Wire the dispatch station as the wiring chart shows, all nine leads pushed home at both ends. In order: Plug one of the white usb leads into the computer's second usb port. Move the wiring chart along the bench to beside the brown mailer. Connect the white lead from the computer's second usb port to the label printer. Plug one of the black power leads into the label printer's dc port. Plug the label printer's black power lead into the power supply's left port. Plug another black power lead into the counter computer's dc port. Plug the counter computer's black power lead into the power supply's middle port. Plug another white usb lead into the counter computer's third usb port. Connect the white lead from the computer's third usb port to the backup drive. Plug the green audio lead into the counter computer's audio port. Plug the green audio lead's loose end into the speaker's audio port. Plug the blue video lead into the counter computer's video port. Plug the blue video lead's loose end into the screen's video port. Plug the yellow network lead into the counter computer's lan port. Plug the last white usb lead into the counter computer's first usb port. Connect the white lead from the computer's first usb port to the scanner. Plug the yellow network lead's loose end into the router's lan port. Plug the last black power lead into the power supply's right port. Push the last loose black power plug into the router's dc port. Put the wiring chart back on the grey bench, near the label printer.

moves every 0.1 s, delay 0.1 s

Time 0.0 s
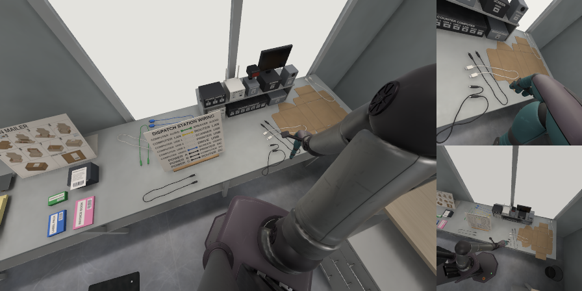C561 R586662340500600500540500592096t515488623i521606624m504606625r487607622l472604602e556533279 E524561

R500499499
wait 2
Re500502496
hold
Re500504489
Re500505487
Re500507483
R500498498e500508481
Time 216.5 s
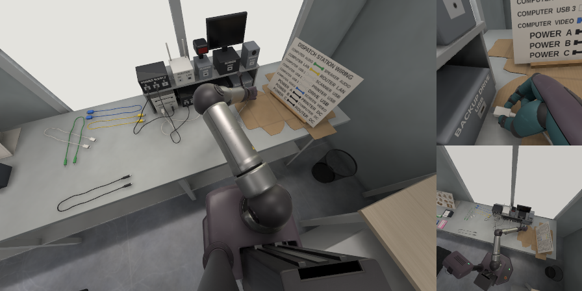C561 R540677446480574564595500530004t516533625i516560625m506545562r490543556l478542551e490589340 E494561

R496500509
R497499508
R498498507
R498499505500501500500
R498499503500503500500
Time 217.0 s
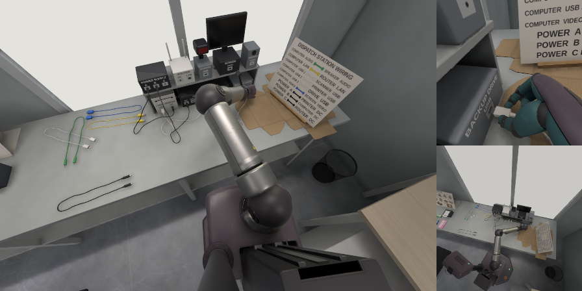C561 R539677449479574564595500531004t516533625i516560625m506545562r490543556l478542551e491591341 E494561

R498499502
Rt502514495i502487496
Rt503517494i503484494
Rt503519493i503482493
Rt503521492i504479492
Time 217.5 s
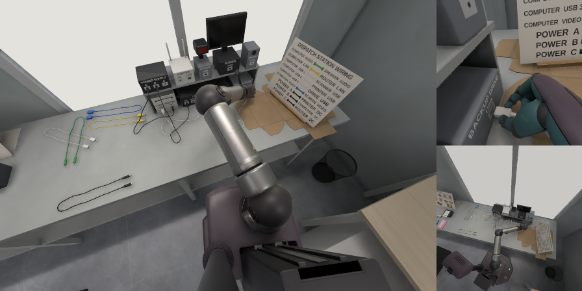C561 R538677450481574565596500529003t516534624i516560625m506545562r490543556l478542551e490591341 E494561

Rt503523491i504477491
Rt504529487i505471486
R497500502t505534484i506466482
R495500504t505534483
Ri507466482
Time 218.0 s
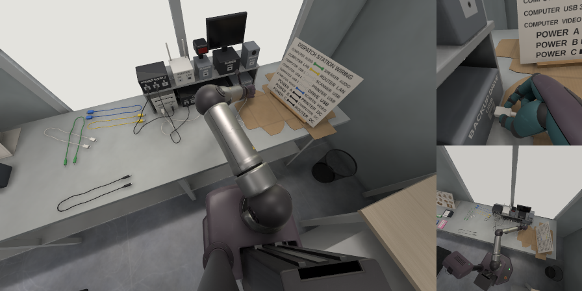C561 R538677450481574565596500529002t516535624i515560625m506545562r490543556l478542551e490591341 E494561

Rt505534483
hold
hold
R496500503
R496500504
R494500506
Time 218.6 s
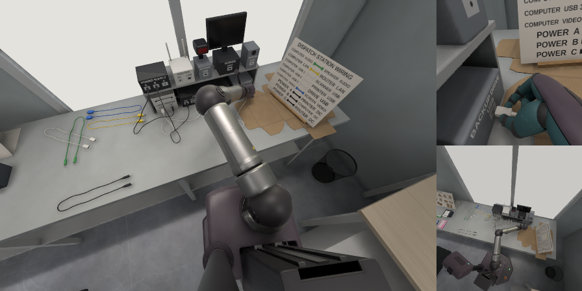C561 R538677450481574565596500528002t515536624i515561625m506545562r490543556l478542551e490592341 E494561

R493499507
R493499508
R493499509
hold
hold
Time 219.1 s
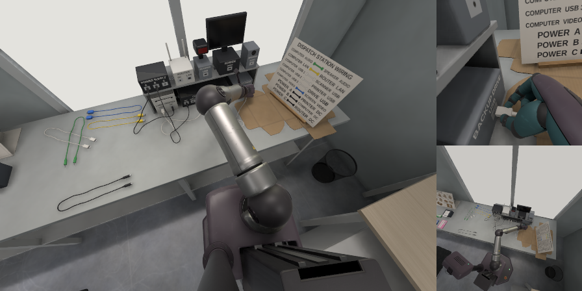C561 R537677452482574565596500528002t514536624i515561625m506545562r490543556l478542551e491592342 E494561

hold
Rt508533484
R494500504
hold
R495500504
R499500500
R504500497
R505500496
hold
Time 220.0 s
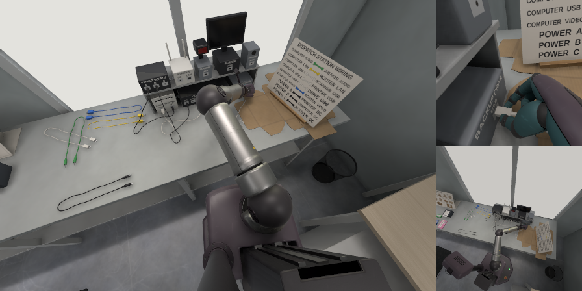C561 R538677452481574565596500528002t516535624i515560625m506545562r490543556l478542551e491592341 E494561

hold
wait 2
Rt502518494i503481493
Rt499500500i500500501
Rt500498500i500502500
Rt500497500i499504500
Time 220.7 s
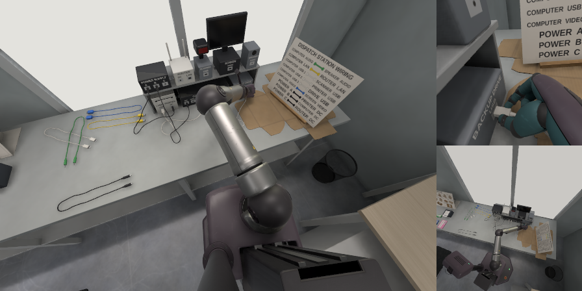C561 R538677451480574565596500529005t517533625i515561626m506545562r490543556l478542551e491592341 E494561

Rt500494499i500507499m500500502r500499502l500499501
Rt499494499i500505499m500499507r500498506l501497503
Rt498495500i500502500m500499505r500498506l501498505
Rt499499500m500498505r500497504
R502493494t499501500m500498504r500500504l500500502
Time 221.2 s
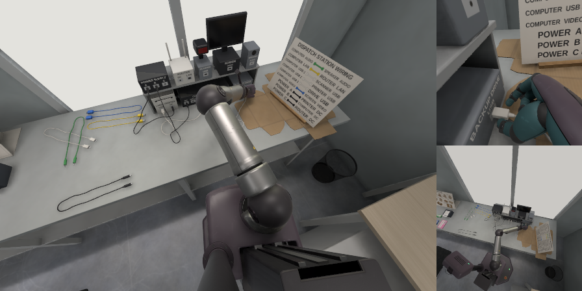C561 R539677451481574565596500529015t516526624i515568625m506543568r490541561l479539555e491592341 E494561

R506481483l500500502
R507471469500495500500m500502504r500501504l500500504
R504464456499485500500m500502503r500500502
R498469449498475499500t500502500i500496499e510444480
R491477450498467499500t500506499i501491498m500500499r500500498l500500499e519448484
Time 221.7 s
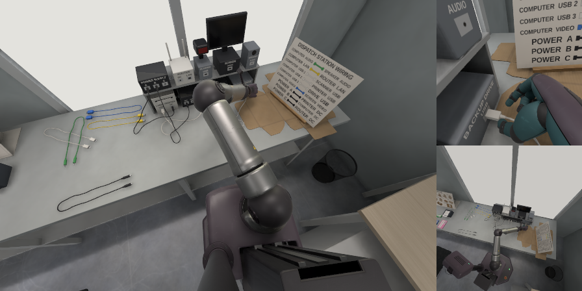C561 R540669442476574563593500536013t515527624i515567626m506543573r490540566l478539559e491578336 E494561

R488486459498469500500t500501500i500497499m500500501r499500500l501500500e520462490
R490493473498478500500i500502501r500500501
Ri499505501l500500501
Rt500498501
hold
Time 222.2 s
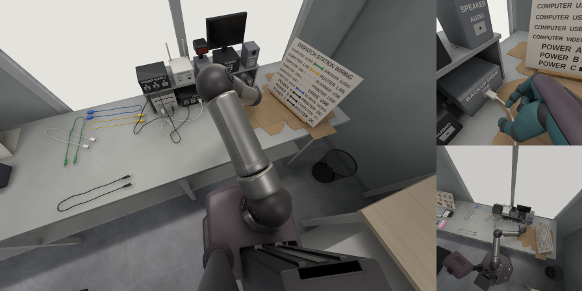C561 R536665430459576551578500562011t515529624i515565625m506543574r490540566l479539560e495569333 E494561

hold
hold
Rt500499500i500502501
Rt499491501i499512502
Rt499477502i499525502
Rt500467499i500533498
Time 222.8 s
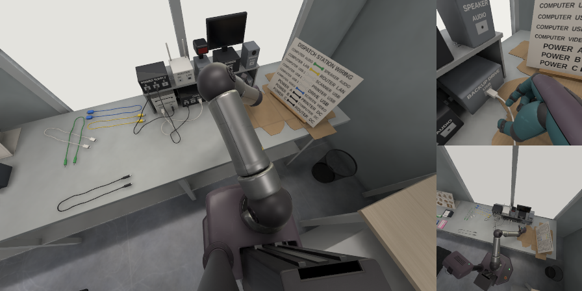C561 R536665429459576551578500563028t514518626i514578628m506543574r490540566l478539560e496569333 E494561

Rt501470497i501527496
hold
hold
Rt500497499
hold
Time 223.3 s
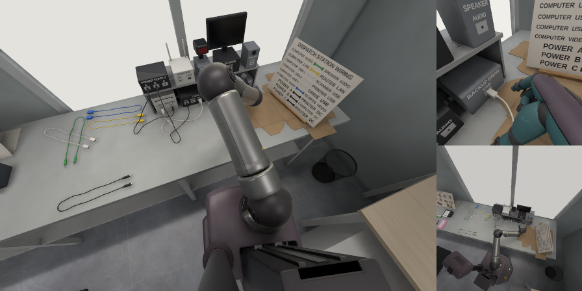C561 R536665429459576551578500563071t515488623i515605624m506543574r490540566l478539560e496569333 E494561

R497499494500493500500t500514501i500488501
R490498484500481499500t500516500
R484497474499470499500t500515497i500487499e518488501
R480496467499464498500t500510492i500487488
R479495464498461498500t501512484i501486482
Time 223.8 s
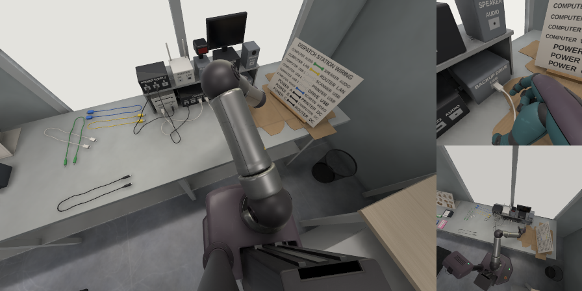C561 R531664422448577537557499582040t516508619i515583619m506543574r490540566l478539560e499566333 E494561

R478495462498460498500i501490485
R478494462499459498500t500511490i501491493e520494503
R478495462499459498500t500511496i501490499e516497504
R478495462499459498500t501510499i501488500e512500504
R477495462499460498500t501509500i500495500e510500504
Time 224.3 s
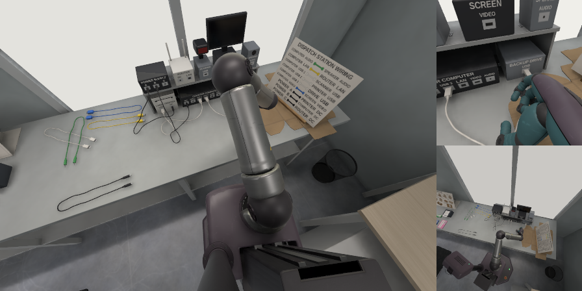C561 R522663409440579509513499599017t517524606i517568608m506543574r490540566l478539560e506563334 E494561

R477495462500459498500t501506500i501495500e507501504
R476494462500459498500t500501500i500499500e504502503
R477494463500459498500t499497499i501493498m500500499r500500498l501500499
R476494462500460498500t500498500i500499500m500501500r499500500l501500500
R476495462501460498500t501503499i501496499m500500499r500500499
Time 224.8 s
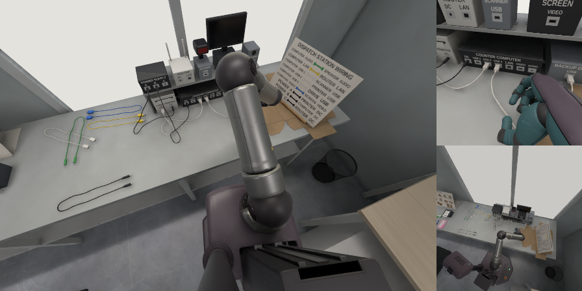C561 R513661393446581478462500592011t517527606i518562607m506543574r490540565l479539559e507563335 E494561

R475495462501460498500t501511496i501492496m500500497r500500498l500500498
R475495462502459498500t500502500i500499500m500500501r500500501l499500500
R475495462502459498500t500499501i499504502r500500501l500500501
R474495461502459498500m500500502
R474494461502460499500
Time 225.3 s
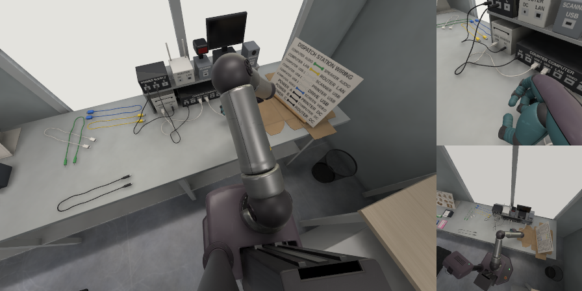C561 R504660378467584456420500560008t518531606i518563608m506544574r490540566l479539560e504563333 E494561

R474494461502460499500i500501500
R474494461502460499500
R474495460502460499500
R474495460503460500500
R475495460503461500500e473496480
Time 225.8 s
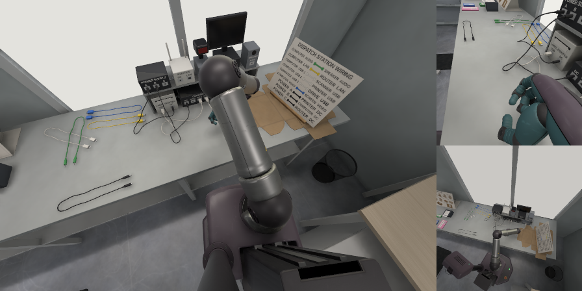C561 R494658362497586449400500507008t518530606i518564608m506543574r490540566l479539560e496561328 E494561

R476495461503462500500
R478495464502465500500
R482496469501471500500
R487497477501479501500
hold
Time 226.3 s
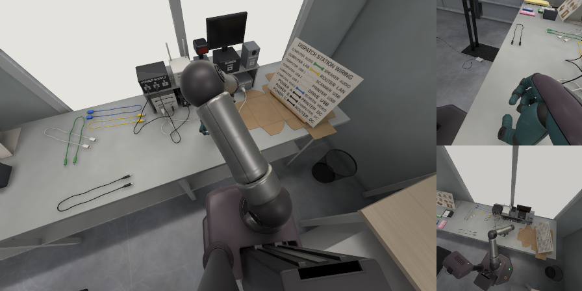C561 R488657350516587454406500467008t518530606i518564608m506543574r490540566l479539560e487559320 E494561

R497499493500494501500
R500499497
hold
hold
B500501500
B499506500
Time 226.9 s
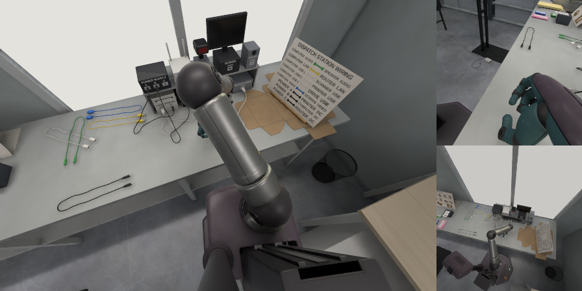C561 R487657349517587454407500464008t518530606i518564608m506543574r490540566l479539560e486559319 E494561

B496515500
B493526500
B491537500
B489547500
B487555500
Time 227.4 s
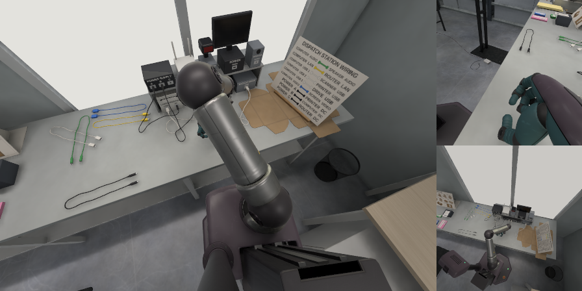C561 R487657349517587454407500464008t518530606i518564608m506543574r490540566l479539560e486559319 E494561

B485561500
B484565500
B484568500
B484569500
B484568500
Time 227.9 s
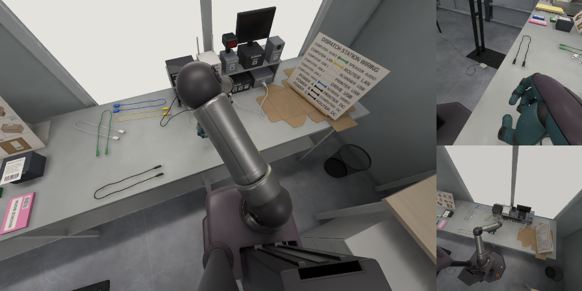C561 R487657349517587454407500464008t518530606i518564608m506543574r490540566l479539560e483559318 E494561

B484564500
B485559500
B487552499
B489545499
B492535500
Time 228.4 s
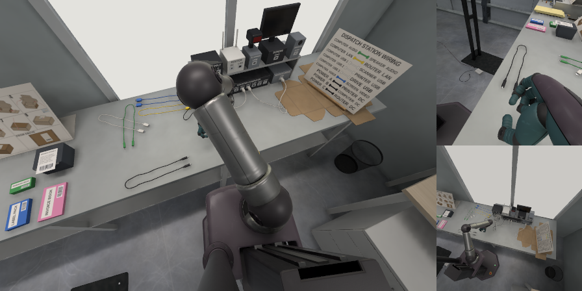C561 R488657349517587454407500464008t518530606i518564608m506543574r490540566l479539560e485559319 E494561

B494525500
B497513500
B500508500
B504513500
B507527500
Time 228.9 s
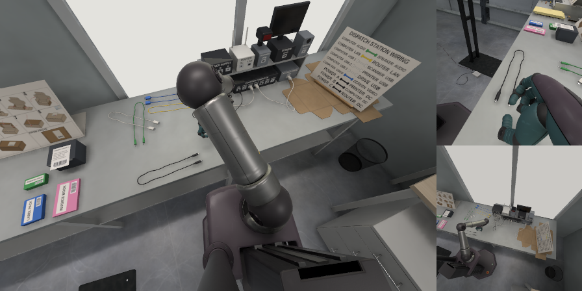C561 R487657349517587454407500464008t518530606i518564608m506543574r490540566l479539560e485559320 E494561

B510543500
B513554500
B515560499
B516561499
B514557499
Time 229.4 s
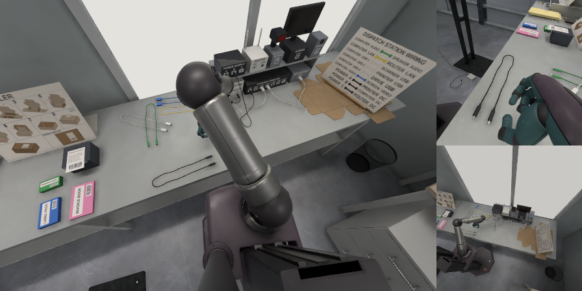C561 R487657349517587454407500464008t518530606i518564608m506543574r490540566l479539560e483559320 E494561

B512549499
B509537500
B506523500
hold
hold
